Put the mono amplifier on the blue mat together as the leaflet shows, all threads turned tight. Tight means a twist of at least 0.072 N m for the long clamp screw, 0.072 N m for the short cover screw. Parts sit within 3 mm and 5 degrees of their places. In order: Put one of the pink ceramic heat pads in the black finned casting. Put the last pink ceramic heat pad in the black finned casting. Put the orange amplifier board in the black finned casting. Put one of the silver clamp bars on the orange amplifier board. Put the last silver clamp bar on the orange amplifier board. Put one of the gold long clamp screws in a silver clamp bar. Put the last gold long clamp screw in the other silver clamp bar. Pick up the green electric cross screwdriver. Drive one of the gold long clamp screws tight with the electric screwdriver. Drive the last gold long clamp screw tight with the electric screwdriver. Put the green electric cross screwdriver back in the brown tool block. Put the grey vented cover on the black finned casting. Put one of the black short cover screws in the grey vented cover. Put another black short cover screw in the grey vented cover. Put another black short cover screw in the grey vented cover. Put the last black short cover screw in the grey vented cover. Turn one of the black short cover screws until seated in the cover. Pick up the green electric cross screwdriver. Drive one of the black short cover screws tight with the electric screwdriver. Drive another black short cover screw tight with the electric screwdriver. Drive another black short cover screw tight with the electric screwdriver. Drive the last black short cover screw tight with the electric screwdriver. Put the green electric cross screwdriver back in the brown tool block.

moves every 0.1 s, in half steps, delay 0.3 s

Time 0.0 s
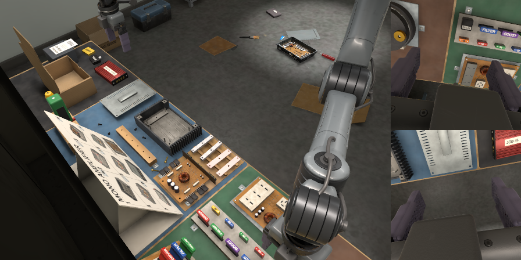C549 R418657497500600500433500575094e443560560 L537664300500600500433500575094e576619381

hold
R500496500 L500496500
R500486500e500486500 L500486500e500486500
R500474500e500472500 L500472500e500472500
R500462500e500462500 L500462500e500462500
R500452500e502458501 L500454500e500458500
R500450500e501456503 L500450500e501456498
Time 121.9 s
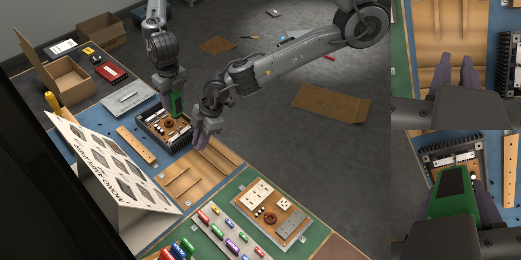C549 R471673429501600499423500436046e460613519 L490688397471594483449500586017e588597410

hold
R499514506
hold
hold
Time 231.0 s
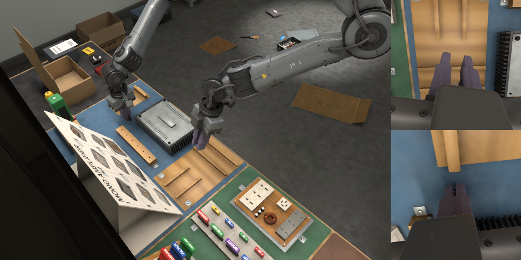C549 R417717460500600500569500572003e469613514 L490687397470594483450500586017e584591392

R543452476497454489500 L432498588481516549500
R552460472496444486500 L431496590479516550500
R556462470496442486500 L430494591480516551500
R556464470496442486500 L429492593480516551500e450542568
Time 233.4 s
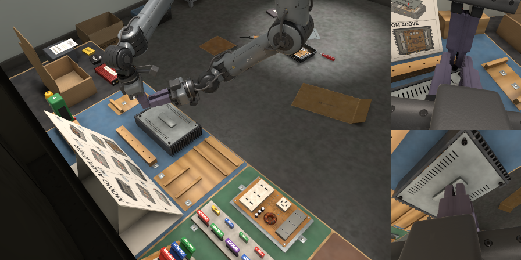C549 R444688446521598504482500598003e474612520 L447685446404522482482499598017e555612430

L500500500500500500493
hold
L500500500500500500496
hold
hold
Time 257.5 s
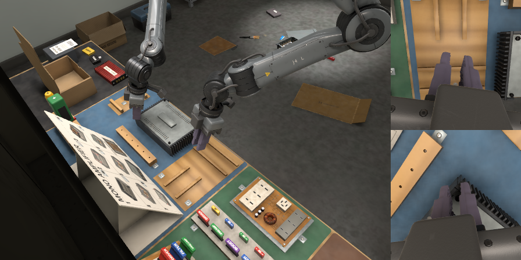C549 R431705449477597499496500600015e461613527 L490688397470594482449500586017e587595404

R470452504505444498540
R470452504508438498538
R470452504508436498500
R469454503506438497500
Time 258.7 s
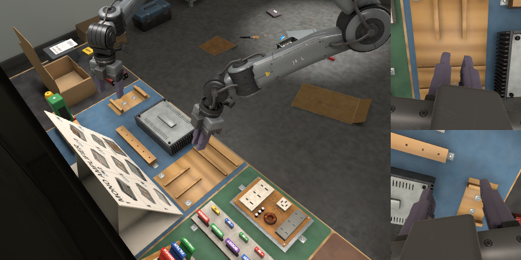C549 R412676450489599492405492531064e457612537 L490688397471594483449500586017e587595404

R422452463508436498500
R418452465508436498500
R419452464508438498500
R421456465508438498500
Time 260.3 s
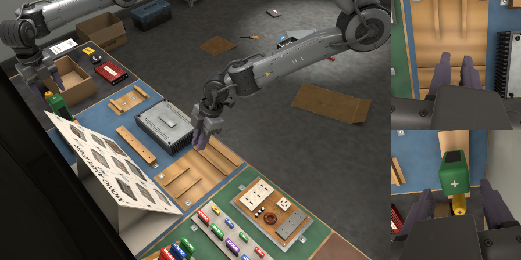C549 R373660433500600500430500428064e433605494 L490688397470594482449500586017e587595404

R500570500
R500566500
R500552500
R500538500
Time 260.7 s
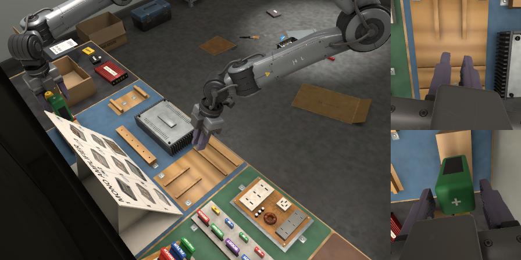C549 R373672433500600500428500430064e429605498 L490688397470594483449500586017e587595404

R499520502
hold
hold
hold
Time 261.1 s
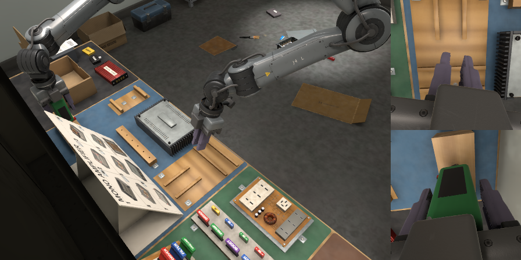C549 R373682434500600500428500430064e425603500 L490688397470594482449500586017e587595404

R501500498500500500460
R501500498500500500460
R500500500500500500460
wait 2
R500500500500500500460
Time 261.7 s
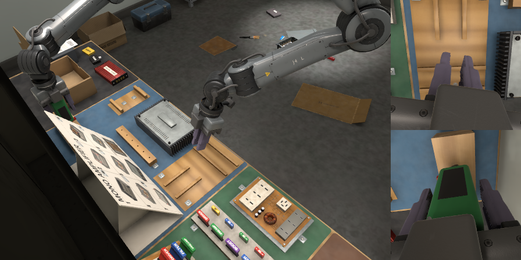C549 R373683433500600500428500430064e425603500 L490688397470594482449500586017e587595404

R500500500500500500490
R502500501500500500490
R502500501500500500490
hold
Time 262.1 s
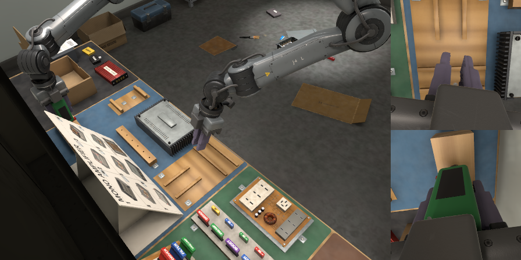C549 R373682433500600500428499430046e424603500 L490688397470594482449500586017e587595404

R502500501501500498500
hold
hold
hold
hold
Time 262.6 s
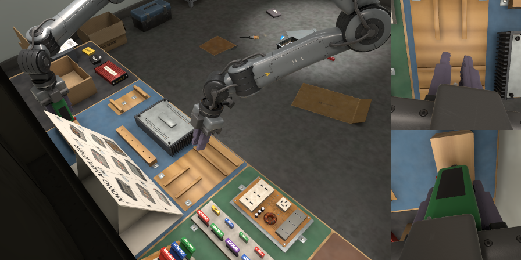C549 R373682433499600499428499430046e425604500 L490688397470594482449500586017e587595404

R502490501
R502478501
R500458500
R498442499
R498434499
R500436500
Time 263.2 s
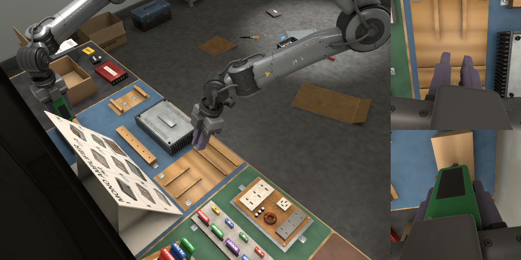C549 R373679433500600500428500430046e425604500 L490688397470594483449500586017e587595404

R498452499
R501470498
R514486496
R529496493
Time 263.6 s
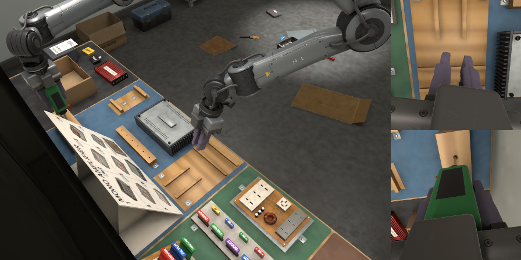C549 R373666433500600500428500430046e430605498 L490688397471594483449500586017e587595404

R557502489
R581502483
R600504481
R608502480
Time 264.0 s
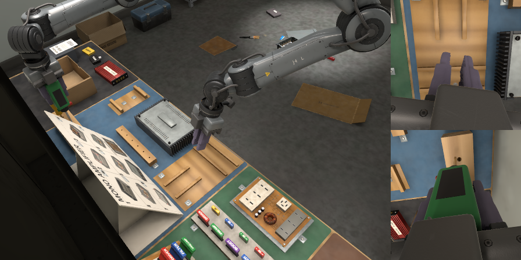C549 R378664433500600500428500430046e434606496 L490688397471594483449500586017e587595404

R610502480
R611504478
R611504478
R611502478
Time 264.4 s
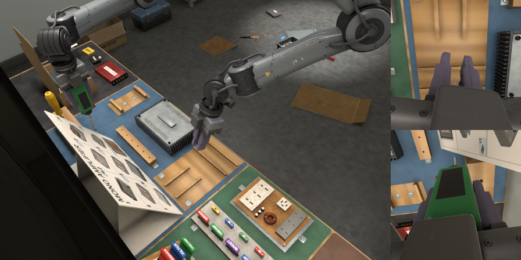C549 R400664429500600500428500430046e447610500 L490688397471594483449500586017e587595404

R610502480
R610504480
R610504480
R609502479
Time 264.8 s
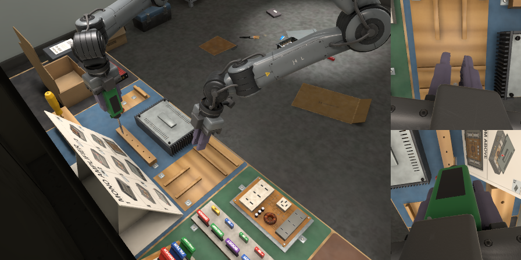C549 R425665424500600500428500430046e456612504 L490688397471594483449500586017e587595404

R603502480
R590502482
R565500486
R537500491
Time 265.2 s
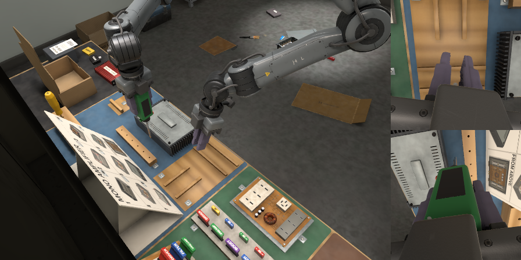C549 R450666419500600500428500430046e460612506 L490688397471594482449500586017e587595404

R516500495
hold
hold
hold
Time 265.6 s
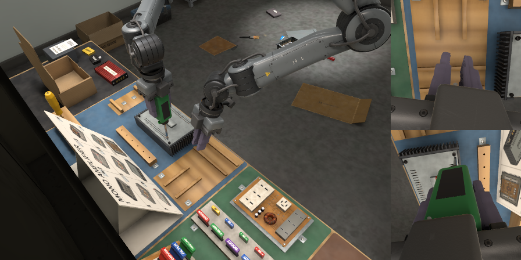C549 R462667417500600500428500430046e461612505 L490688397471594482449500586017e587595404

R499502502
R499506502
R500506500501500498500
R500506500
R502508501
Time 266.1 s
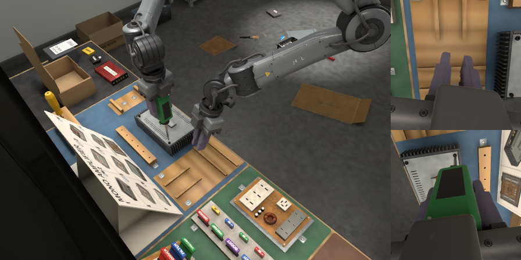C549 R463667417500600500428500430046e461612505 L490688397470594482449500586017e587595404

R499512502
R500514500
R501512498
R500514500
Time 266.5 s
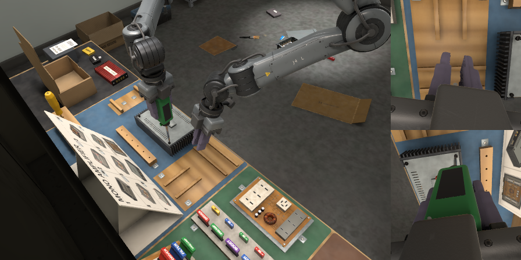C549 R463669417501600500428501430046e461612505 L490688397471594482449500586017e587595404

hold
hold
hold
R502514505
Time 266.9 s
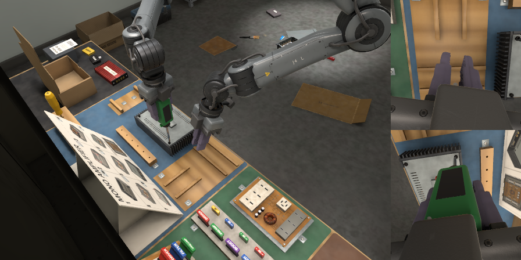C549 R463670417501600501428501430046e461612504 L490688397470594482449500586017e587595404

hold
hold
hold
hold
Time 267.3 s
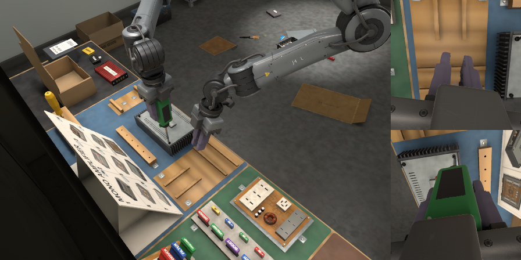C549 R462670417500600500428500430046e460612504 L490688397470594483449500586017e587595404

hold
R504514505
hold
hold
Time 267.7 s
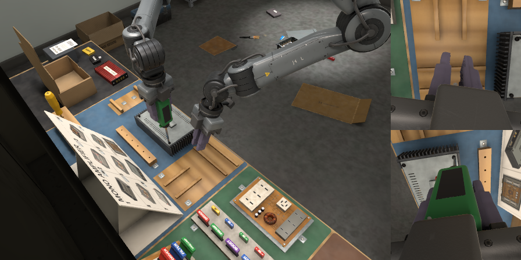C549 R462671417500600500428500430046e460612504 L490688397470594482449500586017e587595404

hold
hold
hold
hold
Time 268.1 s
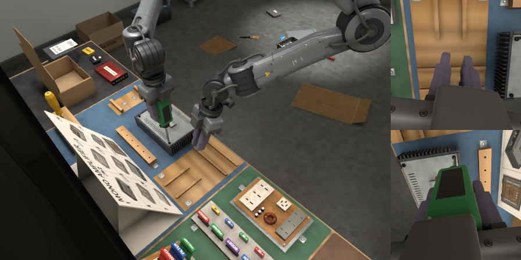C549 R462671417500600500428500430046e459612505 L490688397470594482449500586017e587595404

hold
R504512505
R503512502
hold
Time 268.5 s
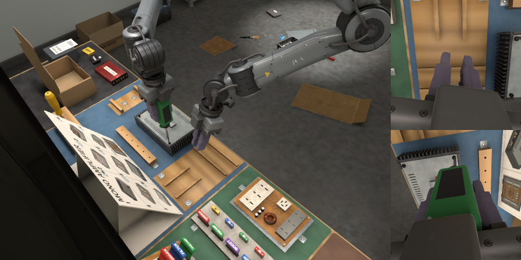C549 R462671417500600499428500430046e459612505 L490688397470594482449500586017e587595404

hold
hold
hold
R501506503
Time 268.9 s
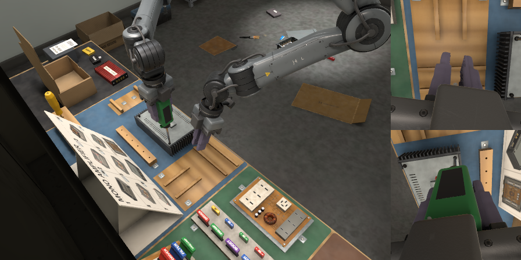C549 R462672417501600500428501431046e460612505 L490688397470594482449500586017e587595404

hold
hold
hold
hold
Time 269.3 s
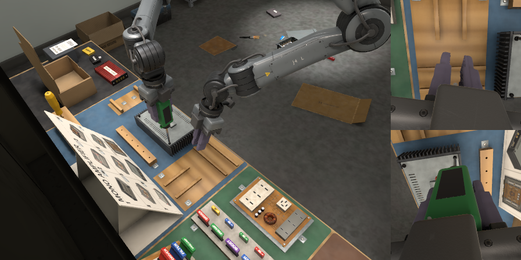C549 R463672417501600500428500430046e459612505 L490688397470594482449500586017e587595404

hold
hold
hold
hold
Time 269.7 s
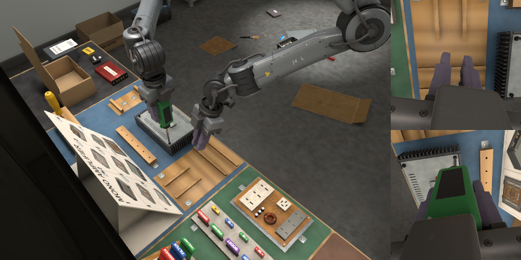C549 R463672417501600500429500430046e459612505 L490688397470594482449500586017e587595404

hold
hold
hold
R501502503502502501500
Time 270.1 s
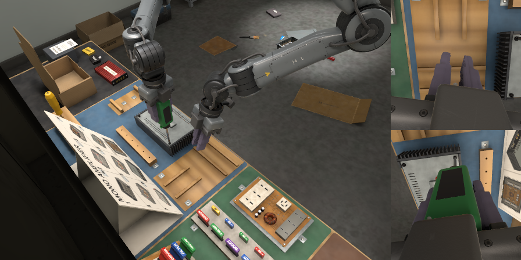C549 R463672417501600500430500429046e459612504 L490688397470594482449500586017e587595404

R501498503502498501500
R499496502502492501500
R499494502503488499500
R499490502503492499500
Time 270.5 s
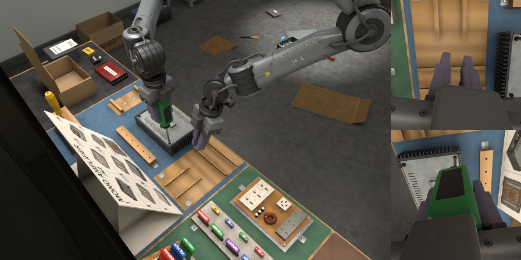C549 R463672417501600500430500429046e459612505 L490688397470594482449500586017e587595404

R501486503
R500482500
R499480497
R498486499
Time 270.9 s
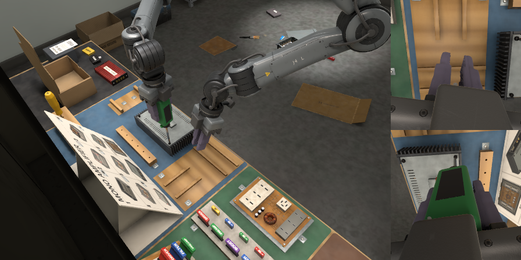C549 R463671417501600500435501424046e460612504 L490688397470594482449500586017e587595404

hold
hold
hold
R511498509
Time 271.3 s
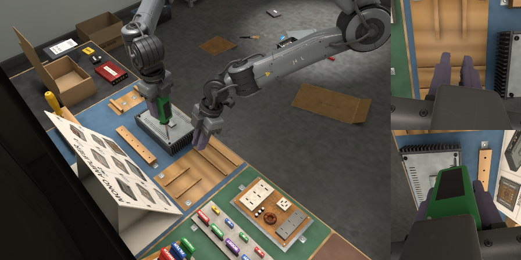C549 R462668417501600501435501424046e462612504 L490688397470594483449500586017e587595404

R527498522500502500500
R549498544500506500500
R567498561500508500500
R576496568500508500500
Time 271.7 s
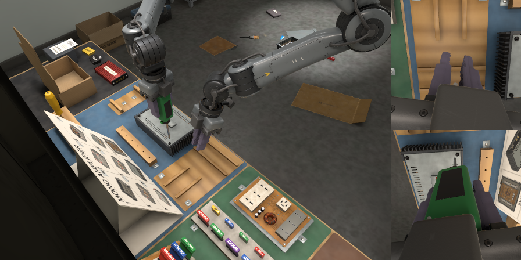C549 R464668419501600500435501424046e462612505 L490688397470594482449500586017e587595404

R572496564500508500500
R553498548500506500500
R533498530501504498500
R515498513
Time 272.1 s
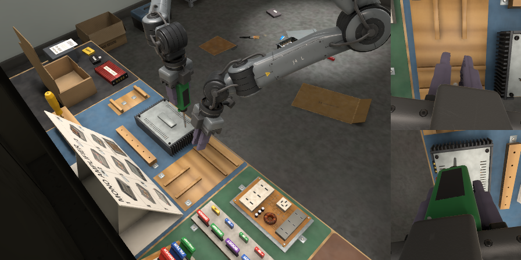C549 R479667432500600500430500428046e465613517 L490688397471594483449500586017e587595404

hold
hold
hold
R501502498497500501500
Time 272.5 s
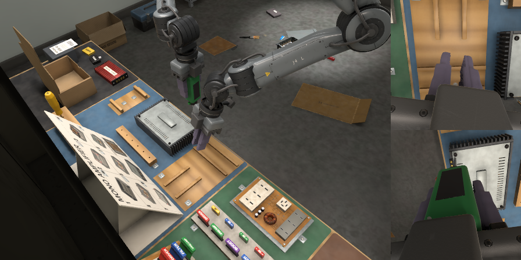C549 R485667438501600501428501430046e465613523 L490688397471594483449500586017e587595404

R501506498
R500508500
R501506498498500499500
R501508498
R500512500
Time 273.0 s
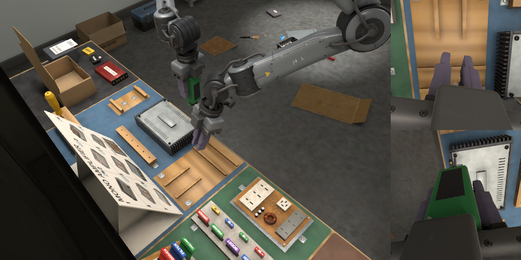C549 R485668438500600500428500430046e463613523 L490688397470594483449500586017e587595404

R500514500
R500512500
hold
R502510501
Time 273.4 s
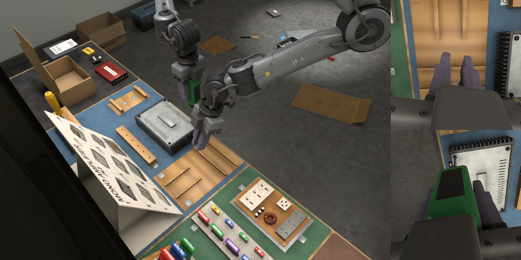C549 R485671437500600499428499430046e461613523 L490688397470594482449500586017e587595404

hold
hold
hold
R501510503
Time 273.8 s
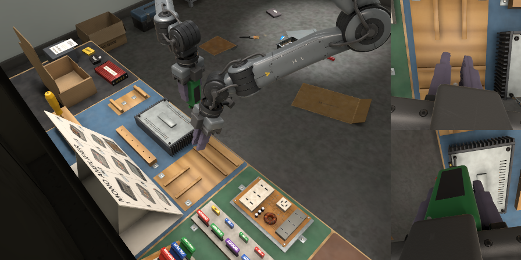C549 R485671437500600499428500430046e462613522 L490688397470594483449500586017e587595404

hold
hold
hold
hold
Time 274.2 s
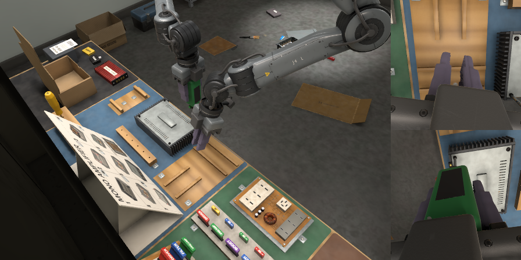C549 R485671437500600499428500430046e461613522 L490688397470594482449500586017e587595404

hold
R500510500
hold
hold
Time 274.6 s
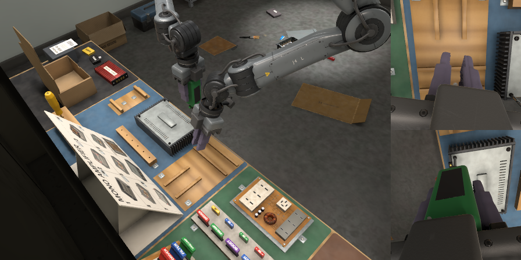C549 R485671437500600499428500430046e461614523 L490688397470594482449500586017e587595404

R501510503
hold
hold
hold
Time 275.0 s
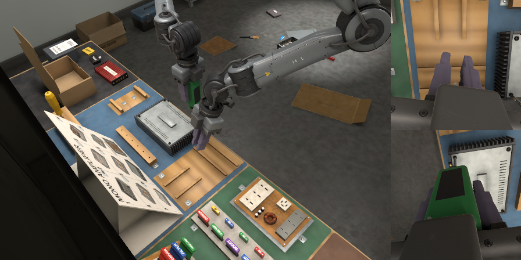C549 R485671437500600499428500430046e461613522 L490688397470594483449500586017e587595404

hold
hold
hold
hold
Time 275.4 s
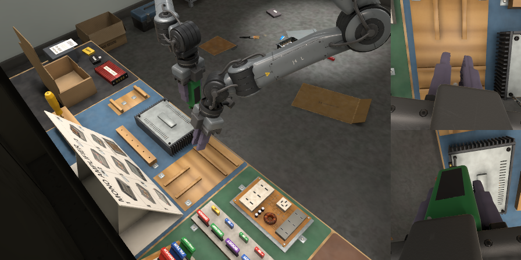C549 R485671437500600499428500430046e461614522 L490688397470594482449500586017e587595404

hold
hold
hold
hold
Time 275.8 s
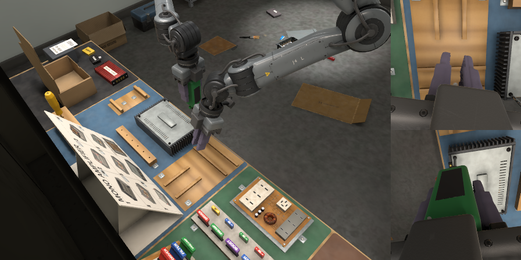C549 R485672437500600499428500430046e461614522 L490688397470594482449500586017e587595404

R500508500
hold
hold
hold
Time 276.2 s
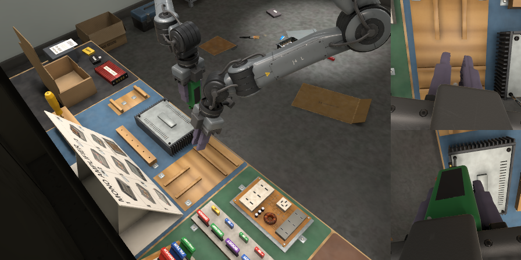C549 R485672437500600499428499430046e461614523 L490688397470594482449500586017e587595404

hold
R501508503
hold
hold
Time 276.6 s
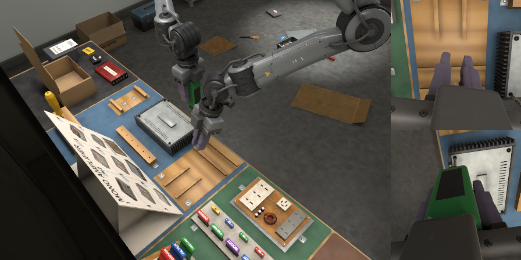C549 R485672437500600499429500430046e461613522 L490688397470594482449500586017e587595404

hold
R501504503500502500500
R499498502500496500500
R499498502500492500500
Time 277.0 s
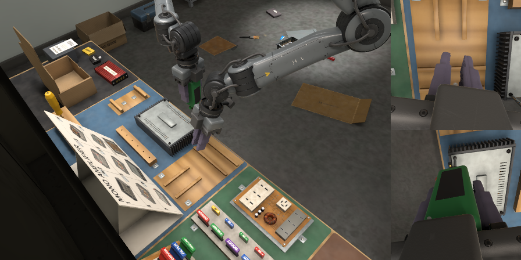C549 R485672437500600499430500429046e461614522 L490688397470594482449500586017e587595404

R500496500501488498500
R500490500
R500486500
R500482500
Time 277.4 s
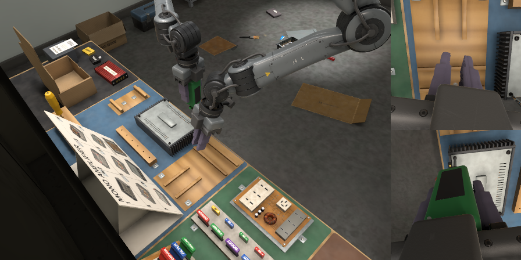C549 R485672437500600498432499427046e460614523 L490688397470594483449500586017e587595404

R500480500
R500486500
hold
hold
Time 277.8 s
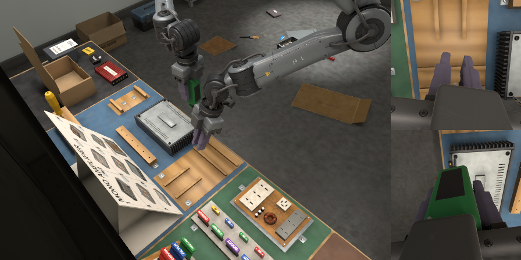C549 R485669437501600499435500424046e463613523 L490688397470594483449500586017e587595404

hold
R493498508
R483498518
R468498537500502500500
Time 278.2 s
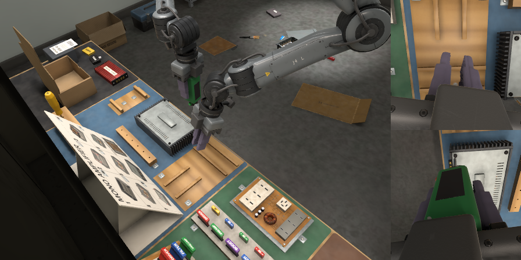C549 R485668437501600499435500424046e464613523 L490688397470594483449500586017e587595404

R453498551500504500500
R439498567500506500500
R434498573500506500500
R432498576502506501500
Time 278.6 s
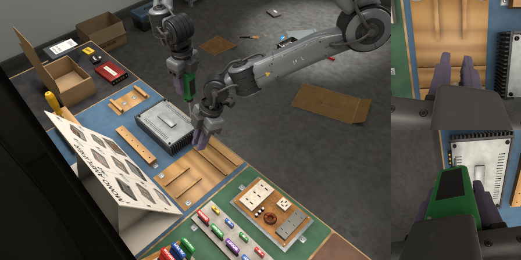C549 R480668443501600499434500425046e464613528 L490688397470594482449500586017e587595404

R433498575501506503500
R438498569499506502500
R446498559500504500500
R463498541
